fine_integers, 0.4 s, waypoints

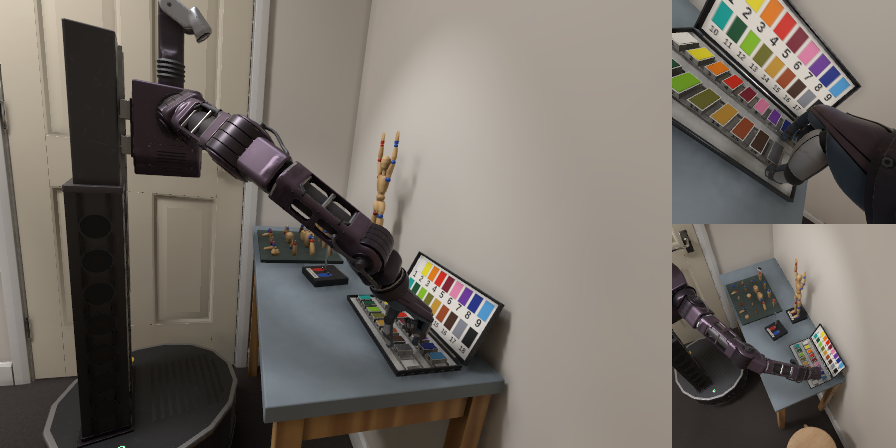R 378 -649 30, 0 -1 -100, 96 -28 0, 25, tips 12 13 104, 13 64 105, 6 37 55, -9 35 49, -18 34 45. Base. Camera -20 -992 345, 53 82 -22, 85 -52 12
37809,-64852,3014,25133,18751,-19,2451,1217,1332,10426,1310,6408,10537,559,3679,5544,-860,3487,4931,-1828,3434,4476,0,0,0

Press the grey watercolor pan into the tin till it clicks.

35373,-64192,2405,25138,18756,-15,2541,1236,1340,10424,1295,6492,10537,559,3685,6154,-863,3395,5454,-1827,3339,4819,-9,1,-3
